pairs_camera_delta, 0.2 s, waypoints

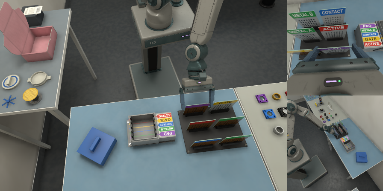R 228 42 744, 11 94 31, -99 12 -1, 110. Camera 777, -5 -48 -88

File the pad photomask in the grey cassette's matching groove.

position x=-1 y=-10 z=-18 rotation rx=+0.0 ry=+0.1 rz=-0.7 grip=-22
